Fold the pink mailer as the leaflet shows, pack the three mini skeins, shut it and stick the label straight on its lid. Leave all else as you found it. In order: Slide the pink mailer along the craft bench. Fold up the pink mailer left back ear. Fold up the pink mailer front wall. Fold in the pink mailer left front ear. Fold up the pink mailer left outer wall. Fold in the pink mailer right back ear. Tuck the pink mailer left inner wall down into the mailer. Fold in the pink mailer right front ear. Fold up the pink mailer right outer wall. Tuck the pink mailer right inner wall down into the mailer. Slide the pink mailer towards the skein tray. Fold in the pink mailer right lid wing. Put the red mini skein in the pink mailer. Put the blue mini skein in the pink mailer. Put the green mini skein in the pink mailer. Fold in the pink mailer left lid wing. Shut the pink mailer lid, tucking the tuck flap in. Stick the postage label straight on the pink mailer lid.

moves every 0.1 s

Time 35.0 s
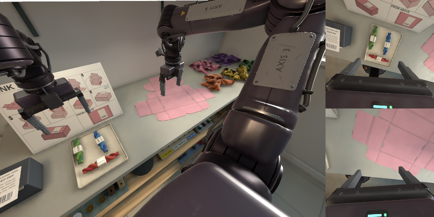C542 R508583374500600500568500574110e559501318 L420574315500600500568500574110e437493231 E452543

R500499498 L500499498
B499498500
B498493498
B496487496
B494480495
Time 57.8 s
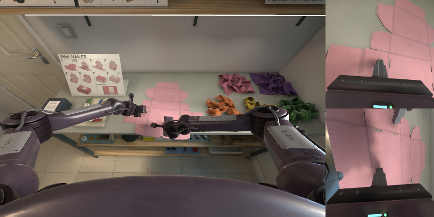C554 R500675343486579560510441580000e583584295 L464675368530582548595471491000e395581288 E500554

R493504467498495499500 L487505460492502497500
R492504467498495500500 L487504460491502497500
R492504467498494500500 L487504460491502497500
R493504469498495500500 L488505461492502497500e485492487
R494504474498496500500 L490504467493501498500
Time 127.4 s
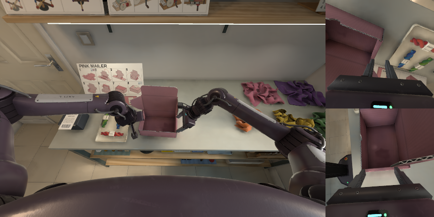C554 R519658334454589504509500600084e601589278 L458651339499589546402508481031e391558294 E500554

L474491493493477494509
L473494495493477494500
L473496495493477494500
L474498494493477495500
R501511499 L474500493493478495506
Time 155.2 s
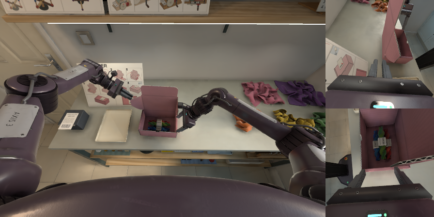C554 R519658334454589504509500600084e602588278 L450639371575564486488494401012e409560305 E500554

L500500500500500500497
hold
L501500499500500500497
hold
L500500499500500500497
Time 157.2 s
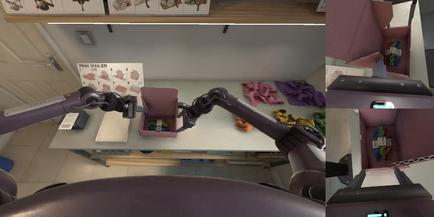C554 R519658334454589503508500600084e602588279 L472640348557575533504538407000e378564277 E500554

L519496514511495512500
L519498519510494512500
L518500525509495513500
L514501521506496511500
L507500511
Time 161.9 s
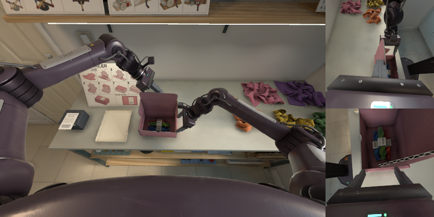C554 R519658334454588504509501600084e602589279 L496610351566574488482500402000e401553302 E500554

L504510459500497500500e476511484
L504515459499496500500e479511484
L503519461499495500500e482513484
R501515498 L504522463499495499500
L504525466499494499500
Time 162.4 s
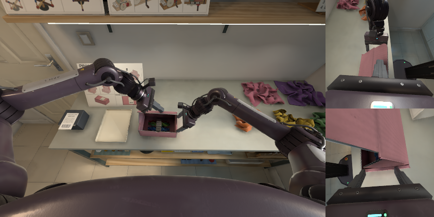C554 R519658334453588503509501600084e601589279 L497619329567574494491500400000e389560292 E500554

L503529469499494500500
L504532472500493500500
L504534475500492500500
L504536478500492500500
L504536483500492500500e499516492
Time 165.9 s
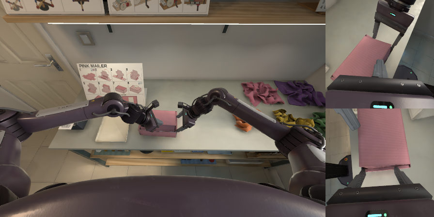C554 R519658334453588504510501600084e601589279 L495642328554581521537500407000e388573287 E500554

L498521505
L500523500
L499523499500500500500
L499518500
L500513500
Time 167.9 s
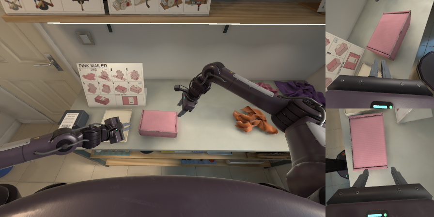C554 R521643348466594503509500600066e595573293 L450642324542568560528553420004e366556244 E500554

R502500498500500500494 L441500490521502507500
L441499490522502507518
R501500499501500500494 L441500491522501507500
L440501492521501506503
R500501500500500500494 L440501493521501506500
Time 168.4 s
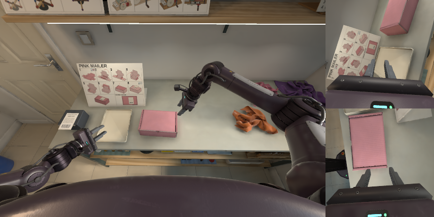C554 R521642349466594503509499600054e595573294 L416642319537545581517583447026e365547233 E500554

L440501493522500507500
R501500498500500500494 L441503493522500507500
R501499498 L445504494520501506500
R501499499500500501494 L463503497514501504500
L481503500508500502500
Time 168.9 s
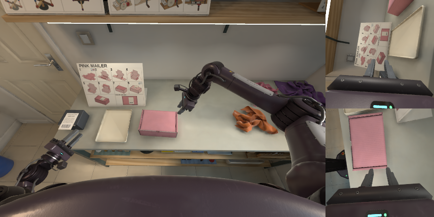C554 R521643348466594503509500600036e595573293 L388644316535519592506597477026e366559240 E500554

R502500499500500500494 L488502501506500501500
R502500498 L489502500505500501500
R501500498500500500494 L488503500505499501500
L489503500505500501500e504519500
R500499499500500500494 L489503500505500501500e504518491
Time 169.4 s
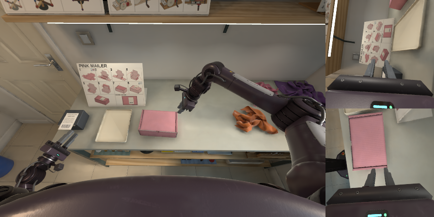C554 R521643348466594503509500600024e595573293 L380646317536509593504599489026e368568243 E500554

L488503499505500502500e505518487
R501499499500500500494 L485504499505500502500e507522486
L477507500504500501500e511530486
R501500499500500500496 L471510502504500501500e517540487
R501500499 L469511503505500502500e527549491
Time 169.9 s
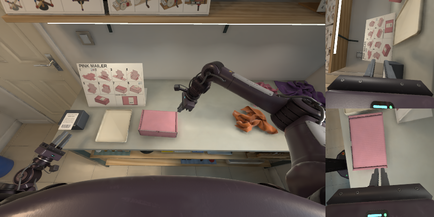C554 R521643348466594503509500600006e595573294 L370649317536503593501600497026e373584235 E500554

R501500499500500500497 L472510502e531550498
L476507501501499501500e533543507
L478507501500499501500e530535514
L479509500499499500500e521522515
L479509500e511510515
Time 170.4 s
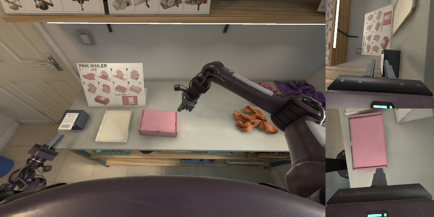C554 R521643348466594503509500600000e595573293 L354656318536501593500600499026e389604238 E500554

L483505500e505503514
hold
hold
hold
hold
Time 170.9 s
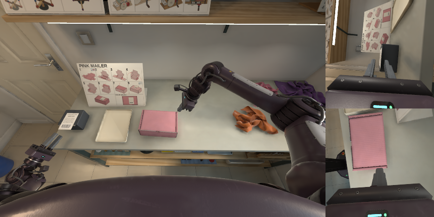C554 R521643348466594503509500600000e595573293 L350657318535500593500600500026e390605241 E500554

hold
R502500499 L501498499
R503500499 L502497499
hold
R502499499 L502498499
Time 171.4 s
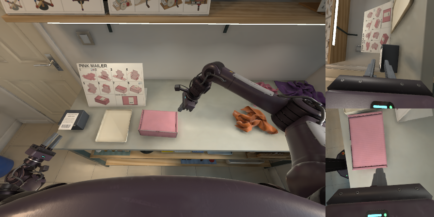C554 R522643348466594503509500600000e595573293 L350657318535501594500600499026e390605241 E500554

hold
hold
L502502511
L503504523501500500500
L505503523
L506501516
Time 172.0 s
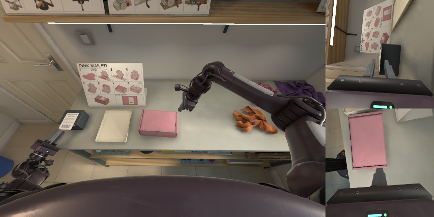C554 R522643348466594503509500600000e595573293 L351659326536499593500600500026e391606246 E500554

L505499510
L504498507500500500474
L503498503
hold
hold
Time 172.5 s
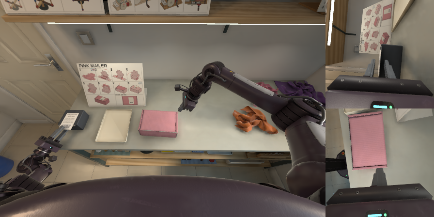C554 R522643348466594503509500600000e596573293 L353659330536500593500600500026e391606248 E500554

hold
hold
hold
L501498495
L501498490
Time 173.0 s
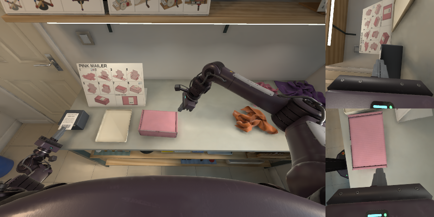C554 R522643348466594503509500600000e595573293 L353659329536500593500600500000e391606247 E500554

L501498482
L501498477
L501498470
L502496463
L507491454
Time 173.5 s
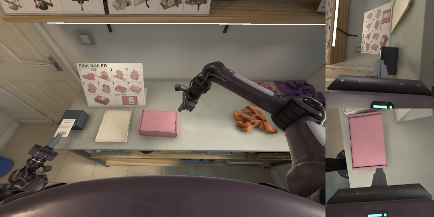C554 R522643348466594503509500600000e596573293 L353658316535500594500600500000e390606238 E500554

L512484451500501501500e487483453
L520479467501501501500e473464458
L527478486e466451474
L530480494500500499500e469450489
L535480498
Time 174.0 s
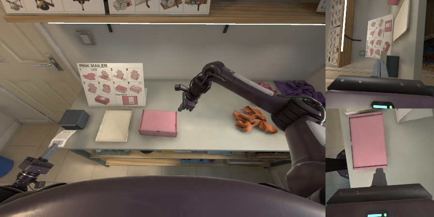C554 R522643349466594503509500600000e595573294 L362649302536500593499600500000e376585221 E500554

L545479500499501500500
L552481504498501500500e483457508
L557487512498501500500
L560493518498502500500
L558497521498502500500
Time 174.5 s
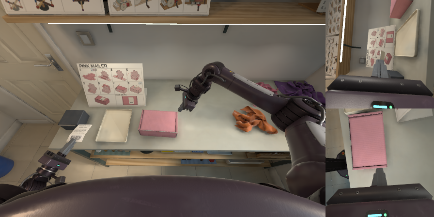C554 R522643349466594503509500600000e595573294 L391641306537504593499600496000e368566227 E500554

L557498523
L558497522498502499500
L559497521
L558498521498501500500
L558498522498501500500
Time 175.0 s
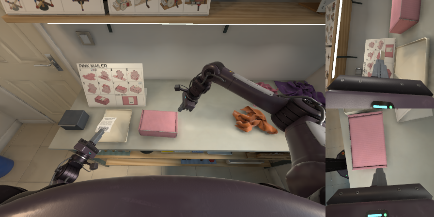C554 R521643348466594503509500600000e595573293 L423641318538507592500600492000e369571226 E500554

L558497522498502500500
L559498521497502500500
L560499517
L561501512498501500500
L562502508498502500500
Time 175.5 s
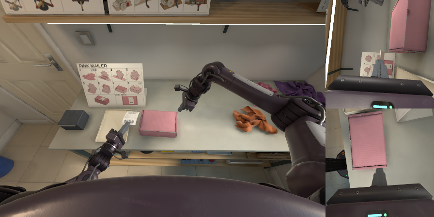C554 R521643348466594503509500600000e595573293 L451641327540511591499599488000e379591224 E500554

L562502506498502500500
L562503505498501499500
L562503504498501499500
L561503504498501500500
L551502503498501500500
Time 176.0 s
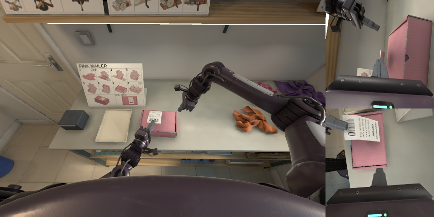C554 R521643348466594503509500600000e595573293 L488643331542515590499599484000e400613226 E500554

L527500501
hold
L498500498
hold
hold
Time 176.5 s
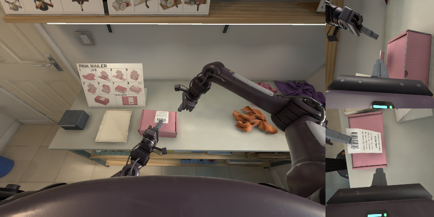C554 R521643348466594503509500600000e595573293 L495643331542516589499599483000e405616227 E500554

hold
L499500499
L498500499
hold
hold
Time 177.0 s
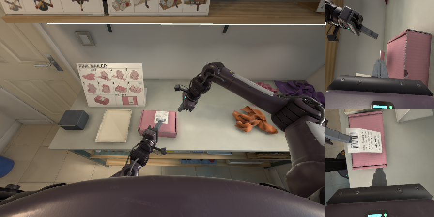C554 R521643348466594503509500600000e595573293 L495644331542516589499599483000e405616227 E500554

hold
R482500501e488496510 L501509499
R464502502e477495517 L502517499
R458503503e471500517 L500517497500499500500
R458505503e469503515 L499515495
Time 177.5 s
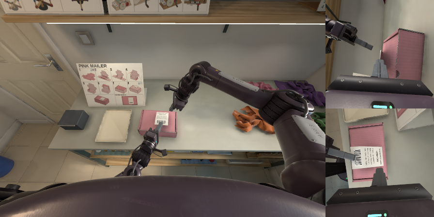C554 R509644350466594503509500600000e586572299 L495649331542516590499599483000e407617227 E500554

R461511502 L500514495
R466517502 L500511496
R480521500 L500505497
R493519499
R500514499
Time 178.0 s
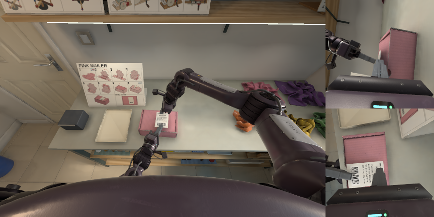C554 R495654351467594503509500600000e574576303 L496654329541516590499599483000e408617226 E500554

R501510499
R500508499
R500507499 L500499499500500500512
L500498499
L500497499
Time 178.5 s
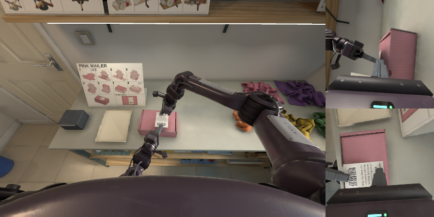C554 R495656351466594503509500600000e573577303 L495653330541516590499598483000e408617227 E500554

L500497499
hold
hold
L499499497
L495499490
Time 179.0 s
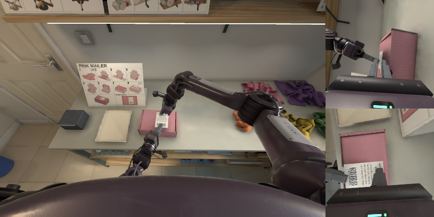C554 R494656351466594503509500600000e573577303 L495653329541516590499599483012e408617227 E500554

L491499481
L490499478
L490500479
L494506481
L498514483
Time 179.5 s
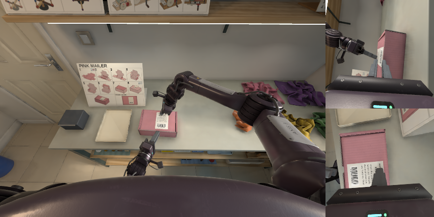C554 R495656352466594503509500600000e573577303 L490655318541516590499599483012e403613221 E500554

L502519490
L505522498
L504517509
R500504498 L502510516
R500504490 L501504512
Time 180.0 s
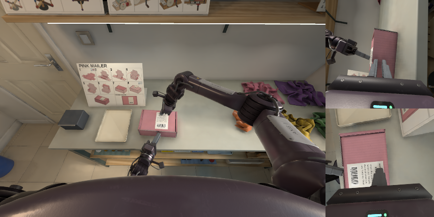C554 R495656352466594503509500600000e573577303 L492663320541516590499599483012e407616222 E500554

R499504481
R498505473 L500500499
R498505471
R498505472
R499505472
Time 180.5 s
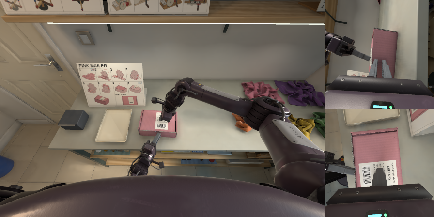C554 R493657340466594504509499600000e579580300 L492663320541516590499599483012e408616222 E500554

R499505473
R499505473
R498504473
R499504474
R499504482
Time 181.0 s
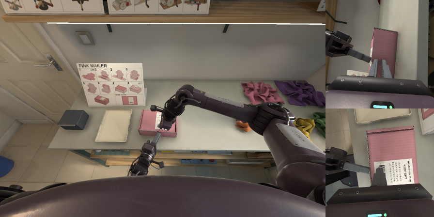C554 R493657329466594504509499600000e583583296 L492663320541516590499599483012e408616222 E500554

hold
hold
hold
R500498497 L499499493
R502490497499500500508 L496496485500500500516
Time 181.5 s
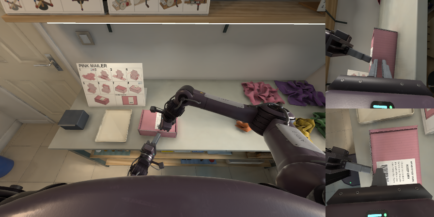C554 R493656327466594503509500600000e583583296 L491663319541516590499598483012e407616221 E500554

R507474499 L489489481
R516463498500500500536 L481481482500500500532
R528466498e526476496 L478478484
R538474498500500500540e532476490 L478478485500500500540
R542479499500500500540e533482484 L478478485500500500540
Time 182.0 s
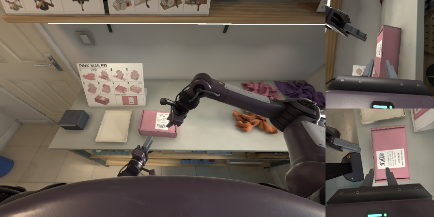C554 R507641327466594504509499600041e594574294 L481653310541517589499598482040e396607216 E500554

R543481499500500500526e532480482 L480479486501500500527
R543481499e531475481 L488487492501500500500
R540482499
R525489499
hold
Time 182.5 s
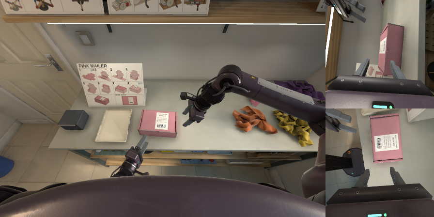C554 R525633327466594504509499600060e608564284 L476649308542516589499598483060e388600216 E500554

hold
hold
hold
hold
hold
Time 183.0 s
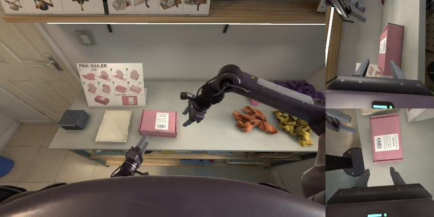C554 R525633327466594503509500600060e609564284 L476649307542516590499598483060e389601215 E500554

R499499499 L500500498
hold
hold
hold
hold
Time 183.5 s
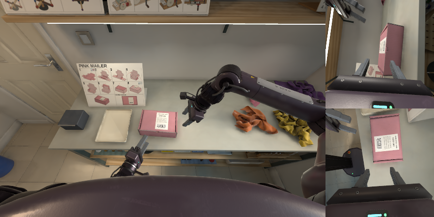C554 R524633327466594503509500600060e608564284 L476649307542516590499598483060e389600215 E500554

hold
L500499499
R500500499
hold
hold
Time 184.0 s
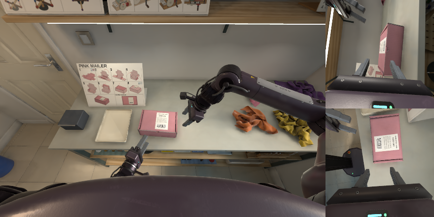C554 R524633327466594503509500600060e608564284 L476649307542516590499598483060e389600215 E500554

done
